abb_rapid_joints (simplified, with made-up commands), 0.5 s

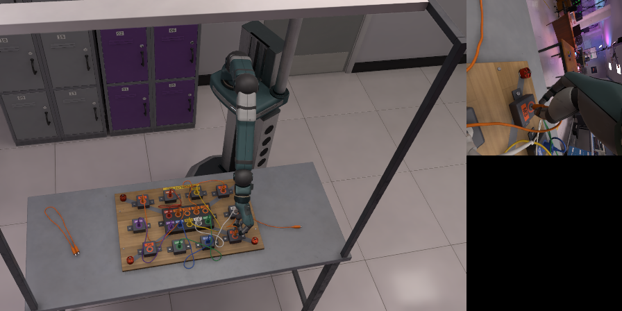R joints -53 58 82 -3 -40, 486 549 72, 43 -7 -90, 10 99 -3, 1, tips 15 35 124, 16 58 125, 7 45 65. Torso joints 744. Base. Camera 1314 1243 1846, -46 -44 -77, -76 64 10
MoveAbsJ [-53.0,57.7,82.3,-2.6,-40.3], v10, fine, tool0;
g_MoveTo 1.2;
Set_thumb [15.2,35.2,123.8];
Set_index [16.0,57.9,124.9];
Set_middle [6.6,44.8,64.7];
Set_torso [743.7];
Set_base [0.0,0.0,0.0];

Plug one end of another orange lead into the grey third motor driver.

MoveAbsJ [-52.9,58.1,82.0,-2.7,-40.4], v10, fine, tool0;
g_MoveTo 0.0;
Set_thumb [16.0,40.2,122.3];
Set_index [16.8,52.3,123.1];
Set_middle [6.6,44.8,64.9];
